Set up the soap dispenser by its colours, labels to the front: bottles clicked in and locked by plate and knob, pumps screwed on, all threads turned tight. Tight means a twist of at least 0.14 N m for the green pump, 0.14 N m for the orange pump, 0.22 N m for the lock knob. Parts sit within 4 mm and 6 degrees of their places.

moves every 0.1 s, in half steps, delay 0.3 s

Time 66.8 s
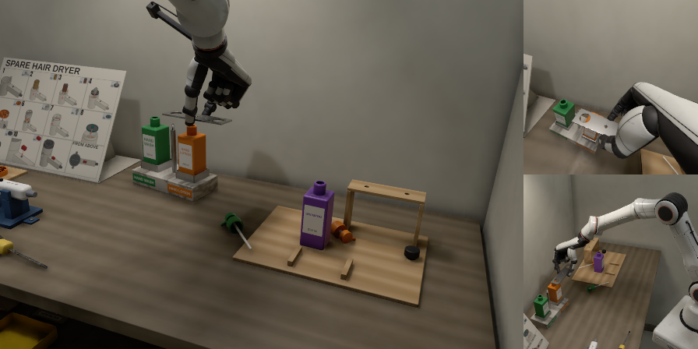C521 R468567507470594515548501588021t522537677i521594678m509564589r485561579l469559572e419459393

R460528542502502500500
R482534520
R494528503
R501516494
Rt501513497i502486496
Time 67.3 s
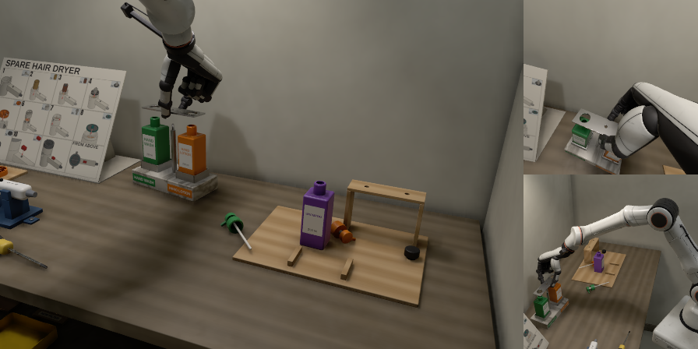C521 R452570524470594516550501587021t522537677i521594678m509564589r485561579l469559572e414462402

Rt500508499i501491498m500500499
Rt500508498
hold
hold
hold
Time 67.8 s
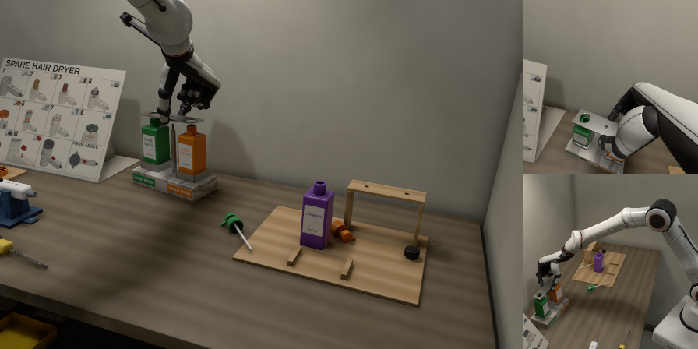C521 R452574524470594517550500587022t522535677i521594678m509564589r485561579l469559572e414463404

hold
R502498496
R503496494
hold
hold
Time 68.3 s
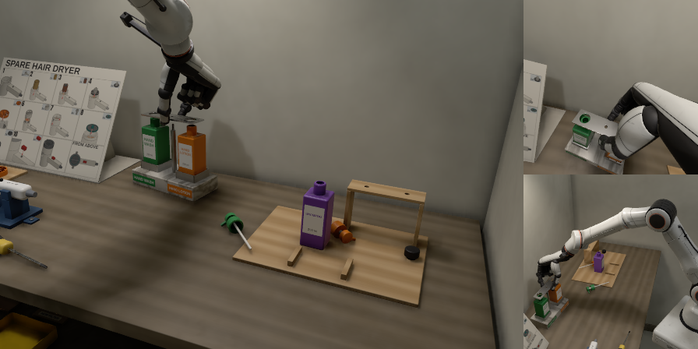C521 R452574524471594517550500587022t522535676i521594678m509564588r485561579l469559572e414463404

R500498498
hold
R500500498500500502500
R500504500505500506500
R500508500507498505500
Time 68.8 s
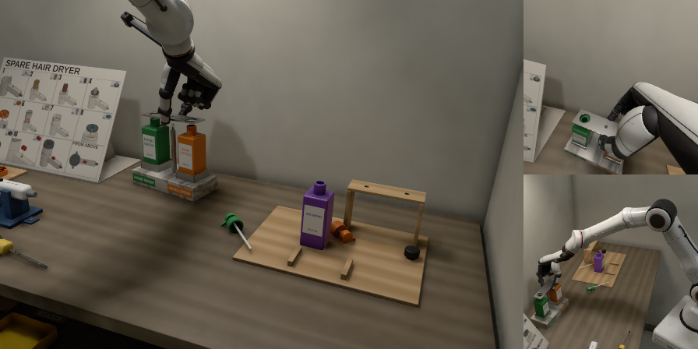C521 R453573524470594517550500587022t522535676i521594678m509564588r485561579l469559572e414463403

R500510498t501510498i502490498m500500501
R500510496t501512498i502488497
R500512496t501510498i501490497
R502516496t501509499i501491498
R502518498
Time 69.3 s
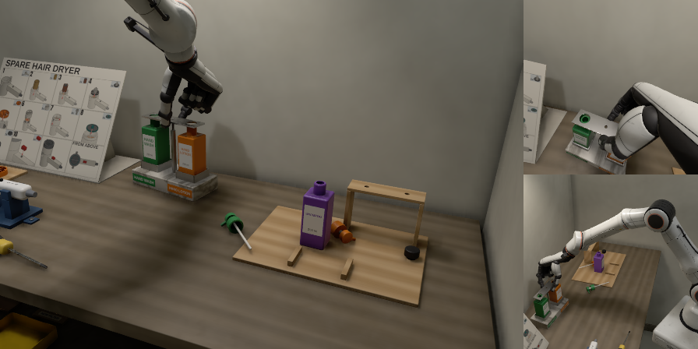C521 R452576524468593519549499587022t522535676i521594678m509564589r485561579l469559572e416464404

R500516498t501509498
R500510498
R500506496
hold
hold
